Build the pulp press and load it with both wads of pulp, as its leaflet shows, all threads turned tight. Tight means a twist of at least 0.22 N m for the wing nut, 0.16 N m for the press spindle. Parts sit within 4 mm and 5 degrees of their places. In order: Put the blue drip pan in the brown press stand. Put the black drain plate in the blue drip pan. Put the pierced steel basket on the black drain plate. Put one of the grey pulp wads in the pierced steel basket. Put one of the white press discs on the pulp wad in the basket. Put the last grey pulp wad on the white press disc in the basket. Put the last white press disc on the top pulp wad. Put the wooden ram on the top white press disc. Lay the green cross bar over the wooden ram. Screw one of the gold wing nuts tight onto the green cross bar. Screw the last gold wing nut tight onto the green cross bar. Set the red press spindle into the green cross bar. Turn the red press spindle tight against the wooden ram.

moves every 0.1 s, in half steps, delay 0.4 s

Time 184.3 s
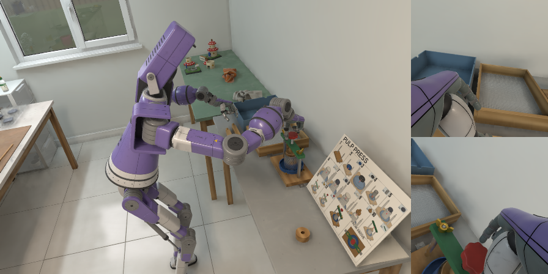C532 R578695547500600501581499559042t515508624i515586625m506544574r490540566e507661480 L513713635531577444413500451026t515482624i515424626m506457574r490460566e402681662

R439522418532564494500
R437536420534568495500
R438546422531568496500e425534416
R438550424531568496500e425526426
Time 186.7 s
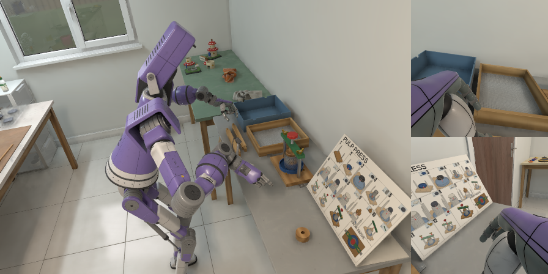C532 R537713496556577531549500413045t515506624i515587625m506544574r490540566e464675436 L513713635531577444413500451026t515482624i515424626m506457574r490460566e402681662

hold
hold
hold
hold
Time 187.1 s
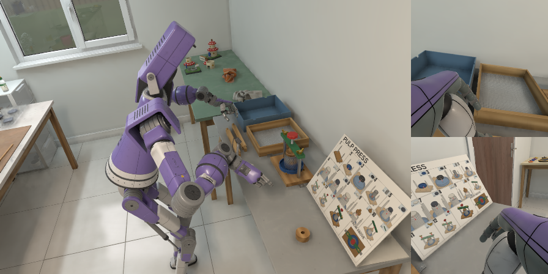C532 R537713496556577531549500413045t515506624i515587625m506544574r490540566e464675436 L513713635531577444413500451026t515482624i515424626m506457574r490460566e402681662

done
